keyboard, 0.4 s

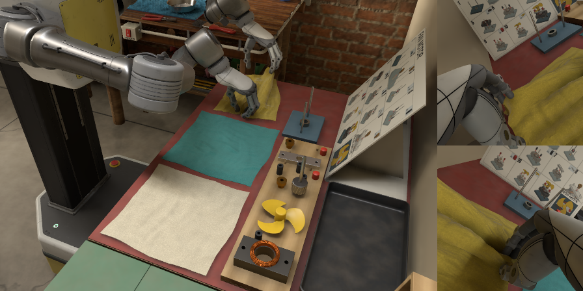R 77 661 995, 5 100 5, 92 -3 -39, 15, tips 16 35 133, 24 64 134, 7 70 135, -11 66 131. L 144 617 1185, 1 100 -8, -92 4 39, 66, tips 12 -10 134, 25 -92 135, 6 -92 135, -11 -93 132. Base. Camera 677, 0 63 78, 100 -1 0

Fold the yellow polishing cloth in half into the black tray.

R> x3 thumb -1 -9 4 index 0 4 3 middle 0 1 1 ring 0 -1 0 L> d10 r6 s3 k1 l3 z12 thumb 0 3 0 index 1 -6 1 middle 0 -5 1 ring 0 -4 0
